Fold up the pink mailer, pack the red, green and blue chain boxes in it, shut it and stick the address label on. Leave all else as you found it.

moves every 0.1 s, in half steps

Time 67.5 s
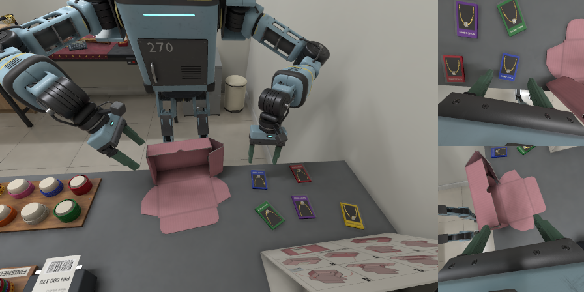C544 R448602347549587504517495402092e355550388 L542626362499598479400500503074e586563436

R546512572486494557500
R543512565486496553500
R538514556489496547500
R531522544492496537500
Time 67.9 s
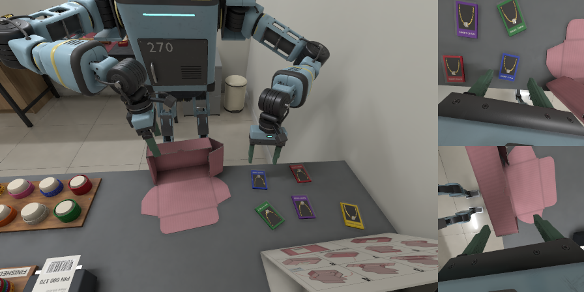C544 R457605360514599496523493403092e372541380 L542626362499598479400500503074e586563436

R523530533495498528500
R514538520496500518500e549502491
R509544509497498510500e533510496
R504550502
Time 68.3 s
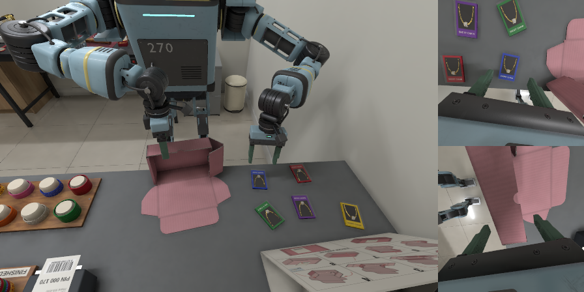C544 R460614364502600493525493403092e383541378 L542626362499598479400500503074e586563436

R500550500500500500497
R498532498502500500497
R500512498500500500497
R502500500500500500500
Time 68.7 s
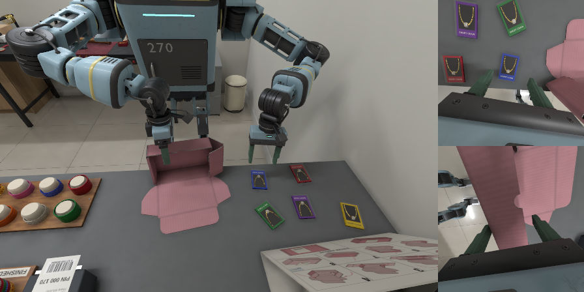C544 R460619364502600493525493403086e384545379 L542626362499598479400500503074e586563436

R500500502500500500497
hold
R500500500500500500497
hold
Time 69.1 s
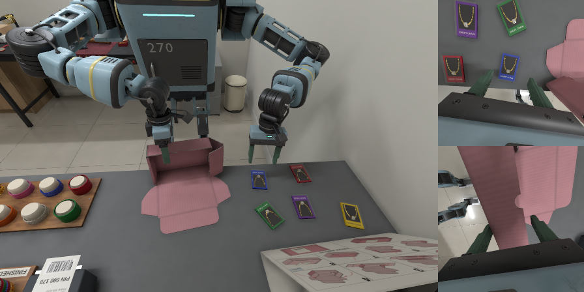C544 R460619364502600493525493403080e384545379 L542626362499598479400500503074e586563436

R500500500500500500497
hold
R500500500500500500497
hold
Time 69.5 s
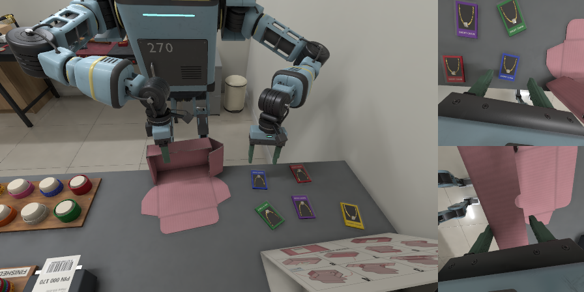C544 R460619364502600493525493403074e384545379 L542626362499598479400500503074e586563436

R500500500500500500497
hold
R500500500500500500497
hold
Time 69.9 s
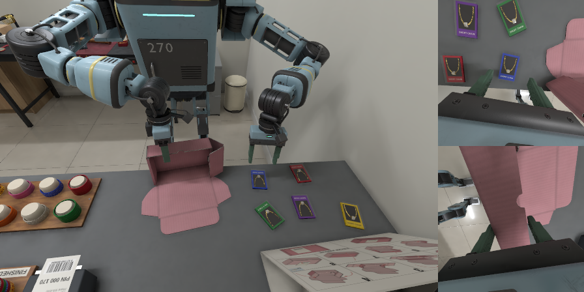C544 R460619364502600493525493403068e384545379 L542626362499598479400500503074e586563436

R500500500500500500497
hold
R500500500500500500497
hold
R500500500500500500497
hold
R500500500500500500497
R500500500500500500497
R500500500500500500497
R500500500500500500497
R500500500500500500497
R500500500500500500497
R500500500500500500497
R500500502500500500497
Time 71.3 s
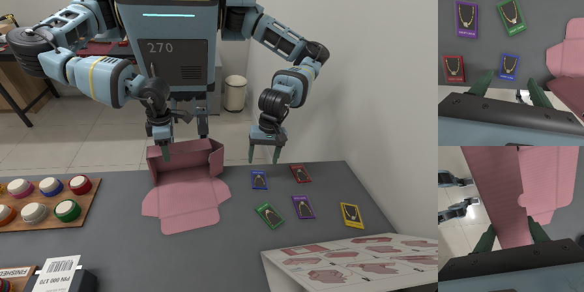C544 R460619364502600494525493403064e384545379 L542626362499598479400500503074e586563436

R502498502500500500497
R502498500500500500497
R500498498500500500497
R500500500500500500497
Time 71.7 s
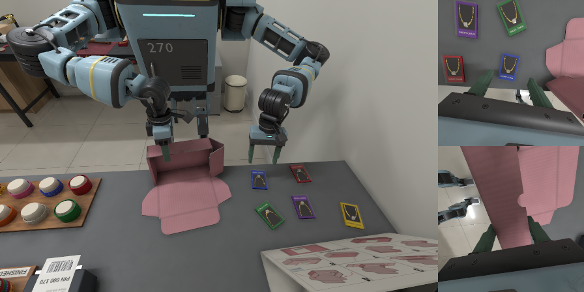C544 R460619364501600494525494403064e384545378 L542626362499598479400500503074e586563436

R500500500500500500497
R500498500494500497497
R498496500487502494497
R498496502479502494497
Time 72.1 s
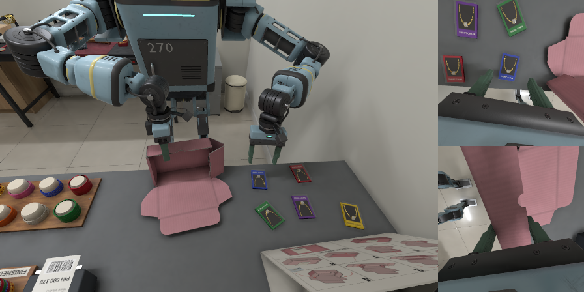C544 R460619364503599489524489404064e383545379 L542626362499598479400500503074e586563436

R496496502474502495497
R498498502470502495497
R498500502469504493500e492494501
R496504504467504490500
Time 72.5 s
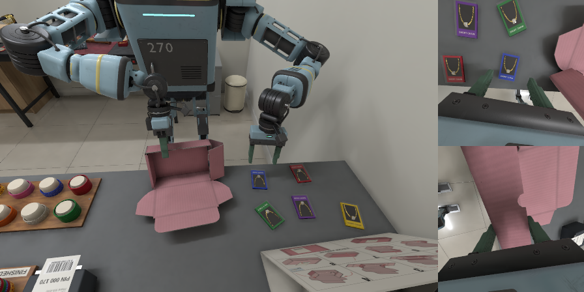C544 R460618364507594468521467408064e381544379 L542626362499598479400500503074e586563436

R493506505463502492500
R493512507461502492500
R495512506457504491500
R495520508453504491500
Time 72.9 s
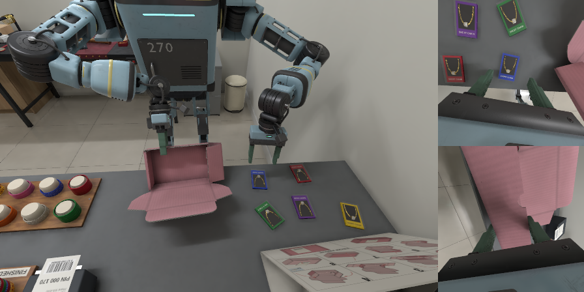C544 R458621366512577438514437424064e381548379 L542626362499598479400500503074e586563436

R495524510451504491500e532550505
R495528511451504493500
R495530511451504493500
R495532511454504493500 L486494502491500505500
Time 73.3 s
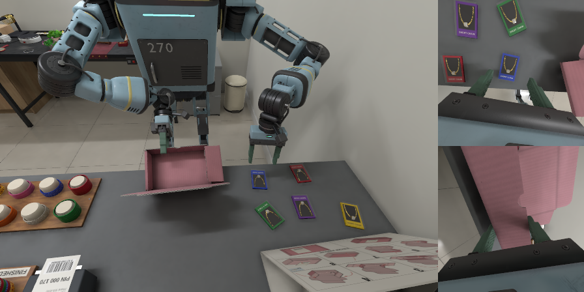C544 R457627368513550414507413451064e388561381 L541626362499598479400499503074e586563436

R495534511456502493500e518586534 L459486506474500515500
R496534514458502493500e505594543 L439480507463500524500
R494534513462502496500e505586545 L433478509461502528500
R497530512466502496500e507570543 L433482507463504528500
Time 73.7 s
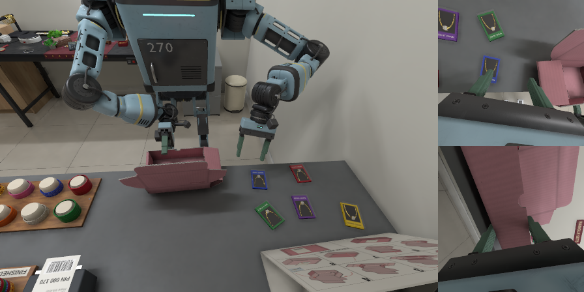C544 R456635371513522403502402478064e391579390 L529622364482587455402484506074e590564444

R497528510470502497500e505562543 L436488501467506529500
R497526510474502497500e503556543 L436496497473508529500
R499526510476502497500e504552541 L434506493481512528500
R499520508482502498500e502538532 L435514487487516529500
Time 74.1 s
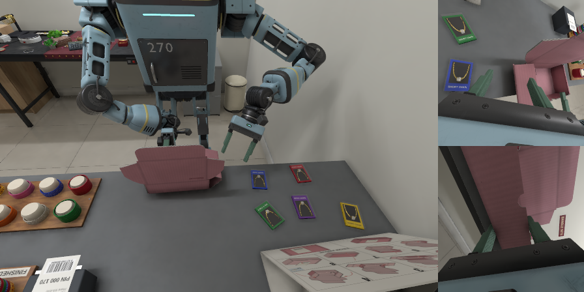C544 R455640373511502401499400498064e392592399 L515622363462572442408465518074e590568448

L435524483491518527500
R498502500500500502500 L451520485494514521500
L477510491
L496502498500502502500
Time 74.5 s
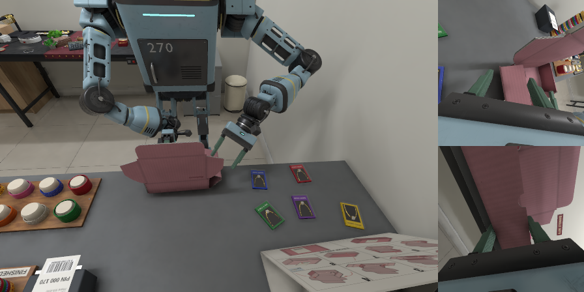C544 R455641373511500401498400499064e392594401 L506625360449564443414455526074e586573446

hold
hold
L480530496500500500497
L462556494500498500500
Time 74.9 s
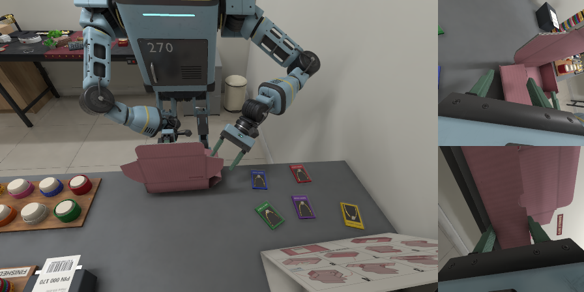C544 R455641373511501401498400499064e392594401 L505627360449565443415455526070e585574445

L452546497503492494491
L456516495502488486485
L458506495502482478500
L462510498503476470494
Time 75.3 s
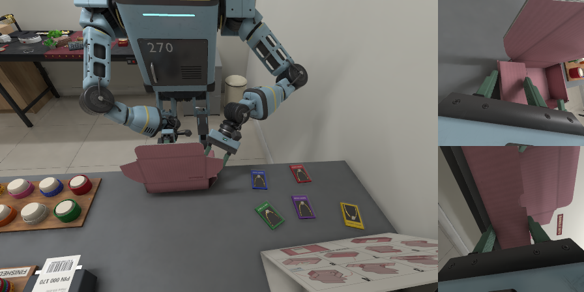C544 R455641373510501401499400499064e392594401 L495634359463571440408466516050e576585441

L468516496504472466500e432542460
L481518494504472466497e430534456
L490524495503474468500
L498534498505478472495
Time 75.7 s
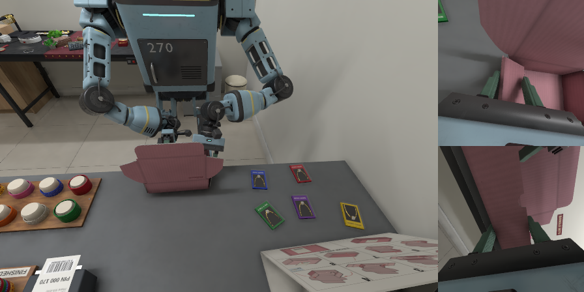C544 R455641373510501401499400499064e392594401 L491638358493578437401489497043e562594434

L506540501505482476500
L510544503502486480490
L510532503501492488500
L508514501500496496490
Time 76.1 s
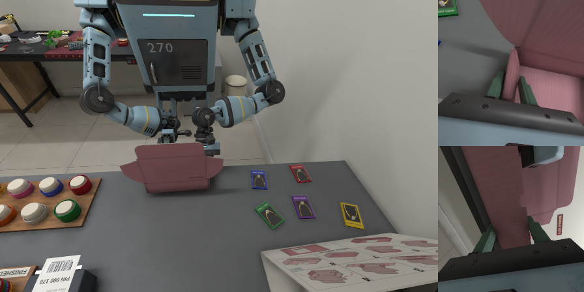C544 R455641373511501401499400499064e392594401 L492645359507579439401500488026e554598432

L510502499
L510502499500500500490
L510500499494498495490
L504496500491496493493
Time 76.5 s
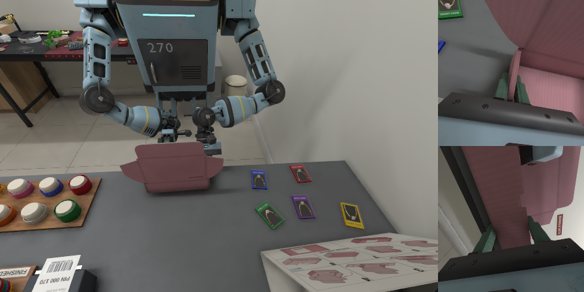C544 R455641373511500401499400500064e392594401 L494645359510577437401502486010e554598432

L502498500492496495487
hold
L502502498496498496500
R502500500502500500497
hold
R502500500502500500497
R502500500502500500497
R502500500502500500497
R502500500502500500497
R502500500502500500497
R502500500502500500497
R502500500502500500497
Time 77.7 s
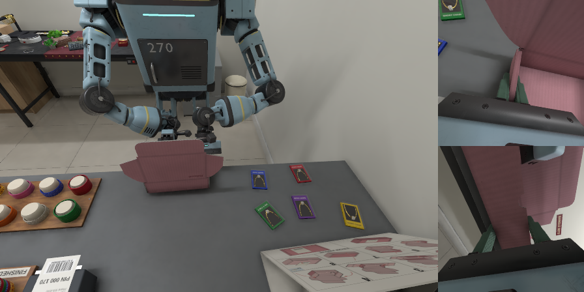C544 R455641373511500401499400500064e392594401 L494645359510576436401501486009e554598433

R502500500502500500497
R502500500500500500522 L502502498496498496507
hold
R502500500502500500500 L502504498498498496500
L502504498
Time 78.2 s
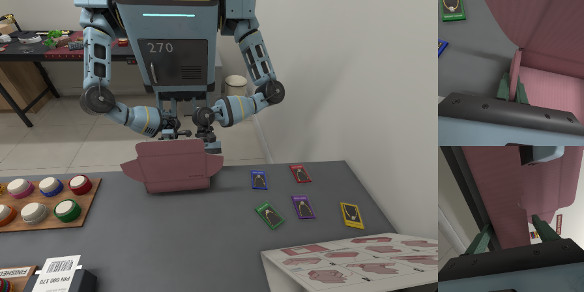C544 R455641373511500401499400500086e392594401 L494645359511576436401502486009e554598433

hold
hold
L502504496
L502502480498500496500
R498498500 L504502462498502496500e492490479
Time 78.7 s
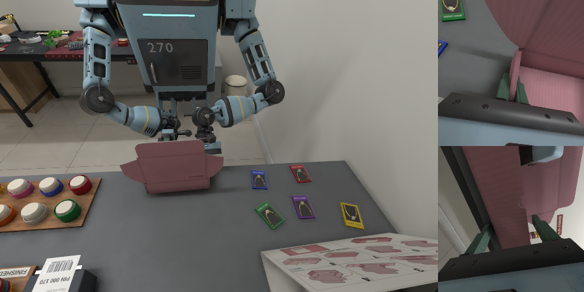C544 R455641373511500401499400499086e392594401 L494645358511576436401502486009e554598432

R491488507504500498500e478498500 L505502452498504498500e491486475
R484476514512498497497e454498501 L505502452e490488477
R470466515527498493500e420490499 L504502462498502498500
R455456507538498486497e389480502 L503502476
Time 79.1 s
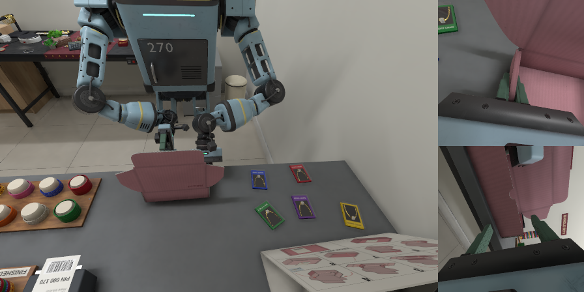C544 R453637375511507401498400492083e382593401 L495645349509576436401502488009e552595428

R442446496548496483500e369458502 L502504486
R437440489555494480497 L501506494
R441440484559496478500 L500518498
R448446480561496477497 L500528498
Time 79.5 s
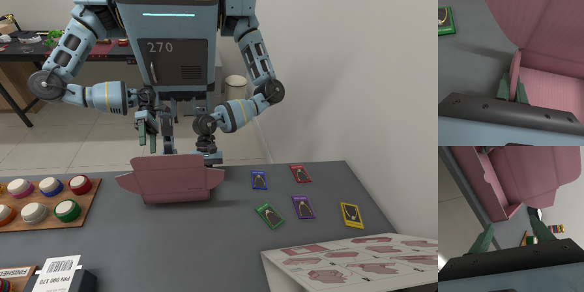C544 R440626374518541411486411456077e355580400 L495645347509577436401502489009e552595427

R461454474557498476500 L500530500496500496507
R471460467555500476497e427408506 L502530500
R483468458555502476500 L502530500
R489470453555504476497
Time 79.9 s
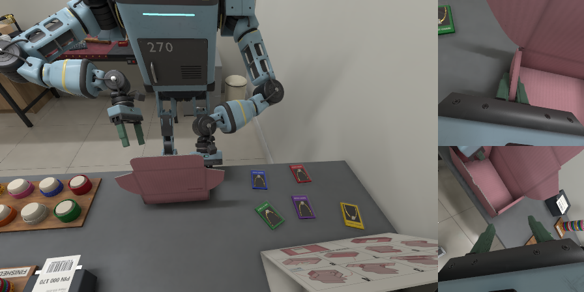C544 R432615367530573438472445421071e338560402 L495646347509576436401502488010e551595427

R495474451553504478500 L502530500
R500474450551504477497
R501474450549504477500 L502532500
R502472446547502475497e505492492
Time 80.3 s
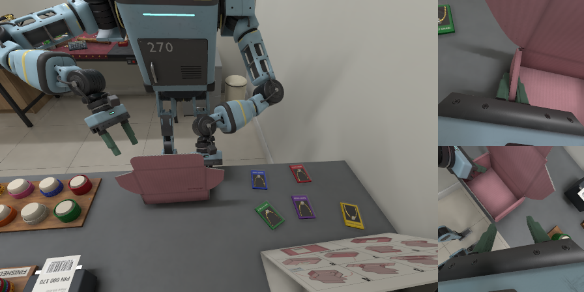C544 R431609356542584467464482408065e335550401 L495646347509577436401502489010e551596427

R504472442545498473500e513518491
R509474441535488472497e522526486
R511472439523480470500e528522481
R514478443507470471497
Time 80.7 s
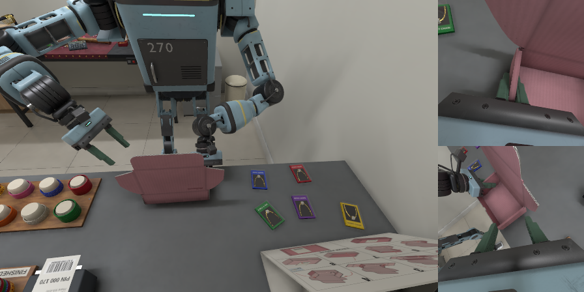C544 R432603344561579493471514405059e340554398 L495646347509577437401502489010e551596427

R516482443492464467500
R518486444478458465497
R518488446470454464500
R514494463477466473497
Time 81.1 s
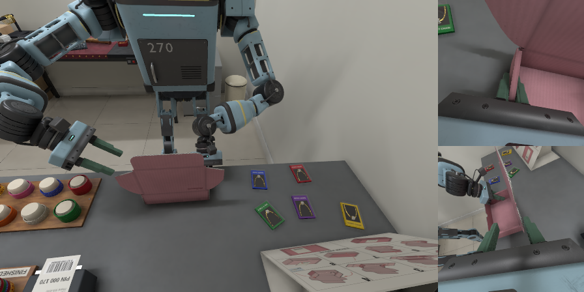C544 R436599333579561506504505400053e349562394 L495646347509577437401502489010e551596427

R506500483489486489500
R501500494496498498497
hold
hold
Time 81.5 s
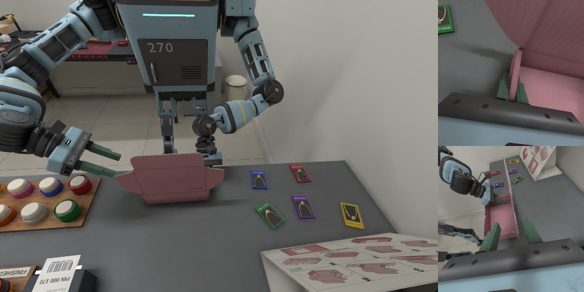C544 R436599332582557508510500400047e352564393 L495646347509577437401502489010e551596427

hold
R501504494
R501504492
R501504492500500502497
R501502494
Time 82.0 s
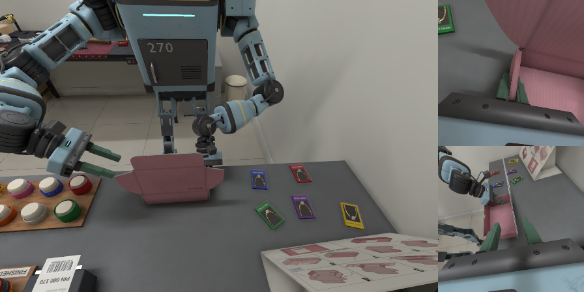C544 R437599331582557508510500400044e352564393 L495646347509577437401502489010e551596427

hold
hold
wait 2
L502534500496500496490
L502536500496498496510
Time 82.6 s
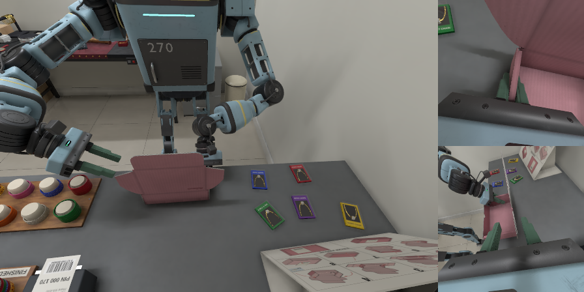C544 R437599331581557508510500400044e352564393 L495646347509577437401502489011e551596427

L502536500496498496503
hold
hold
L500530498
L500520498490500497500
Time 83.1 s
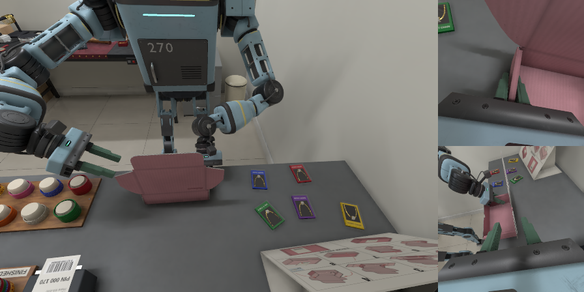C544 R437599331581557508510500400044e352564393 L495647347510578438401503489013e551596427

L500508498490500499528
L500502498
L500498498
L500494498
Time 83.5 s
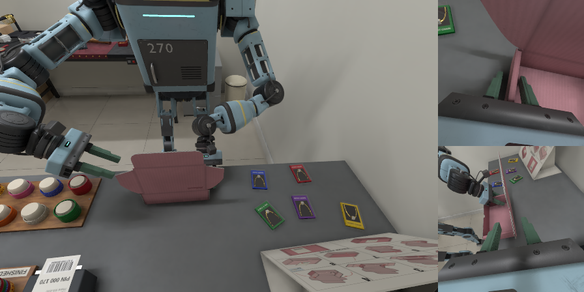C544 R436599330581557508510500400044e352564393 L495646347509577437401503489041e551596427

L500492500
L500494500
hold
hold
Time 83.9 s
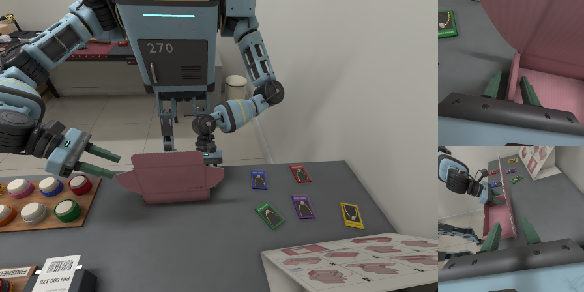C544 R436599330581557508510500400044e352563393 L495644347510575435401503488041e552596427

hold
L497468512506502505503e515484494
L495436526513504507500
L500426536521504506500
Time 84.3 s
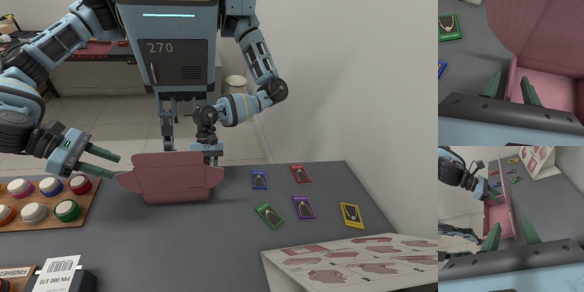C544 R437599330581557508510499400044e352563393 L494637349507578438401501490044e555593426

L509442545530502503530
L540460537530504501500
L576478526526506501500
L601490519524506501500e573458528
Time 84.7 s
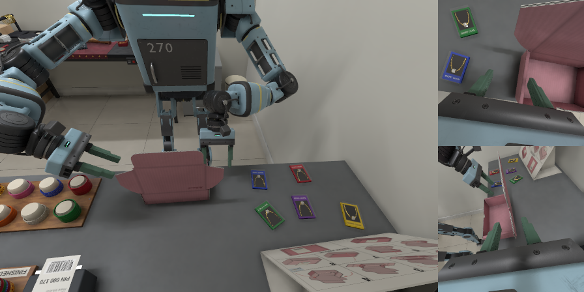C544 R436599330581557508510500400044e352563393 L505628358503590456400501494074e563587427

L611494516524508501500
L611496514522508500500
L611498514522508500500
L613498514522508500500
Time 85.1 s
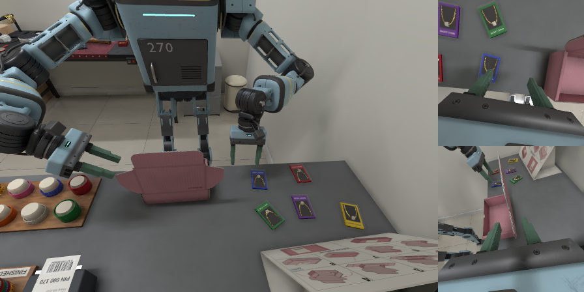C544 R437599330581557508510500400044e352563393 L529626361501596472400501500074e577578434

L605496514520508500500
L565498509514506502500
hold
hold
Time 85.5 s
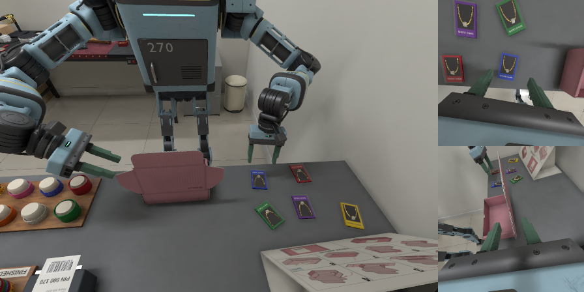C544 R437599330581557508510500400044e352563393 L541626362499598479400500503074e583573439

hold
hold
hold
L506542499
L509580495500498500500e491522505
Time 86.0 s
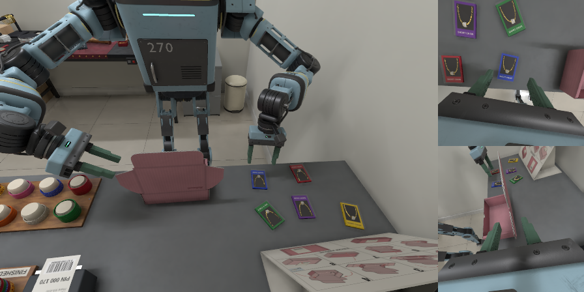C544 R437599330581557508510500400044e352563393 L541626362499598479400500503074e582574439

L508588497e487524505
L506572497e486522502
L502560498
L500550500
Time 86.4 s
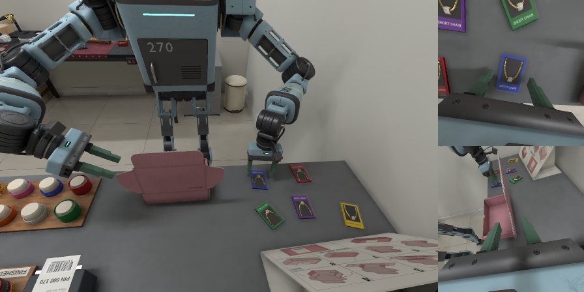C544 R437599330581558508510500400044e352563393 L543646362499598480400500502074e579579439

L500526500
hold
L500500500
L500500500500500500497
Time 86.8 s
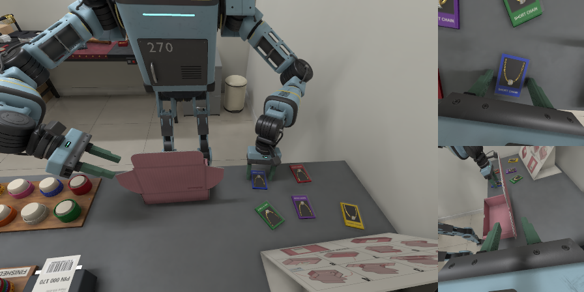C544 R437599330581557508510500400044e352563393 L543649362499598479400500502074e578580440

L500500500500500500497
L500500500500500500497
hold
L500500500500500500497
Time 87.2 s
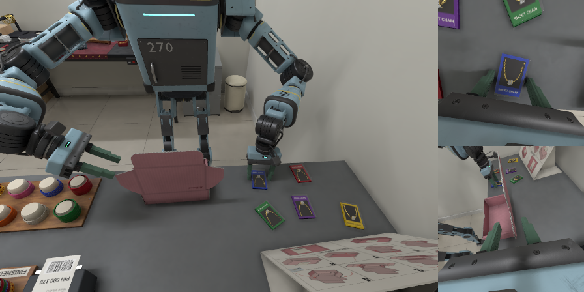C544 R437599330581557508510500400044e352563393 L543649362499598479400500502068e578580440

hold
L500500500500500500497
hold
L500502500500500500497
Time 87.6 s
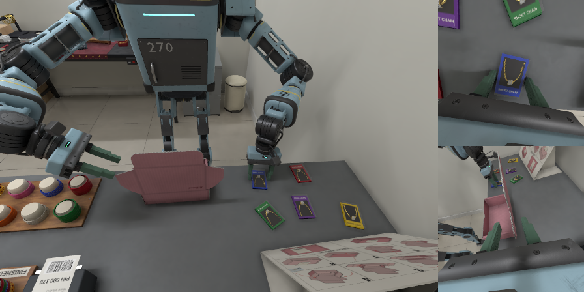C544 R437599330581557508510500400044e352563393 L543649362499598479400500502062e578580440

hold
L500500500500500500497
hold
L500500500500500500497
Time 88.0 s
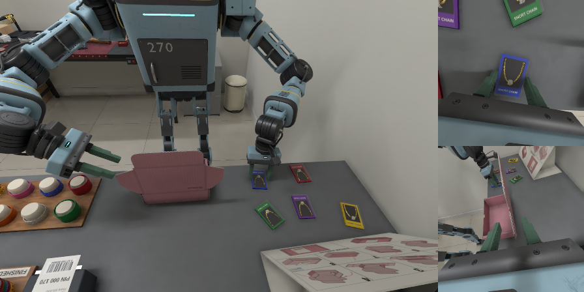C544 R437599330581557508510500400044e352563393 L543649362499598479400500502055e578580440

hold
L500500500500500500497
hold
L500500500500500500497
L500500500500500500497
L500494500500500500497
L500466500500500500497
L500434500500500500497
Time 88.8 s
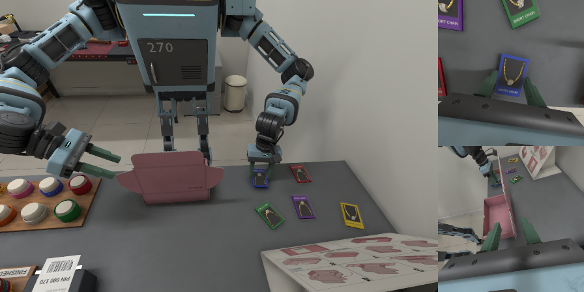C544 R437599330581557508510500400044e352563393 L543644361499598479400500502055e579579440

L500418500500500500497
L500424500500500500497
L500454502500500500497
L500484500500500500497
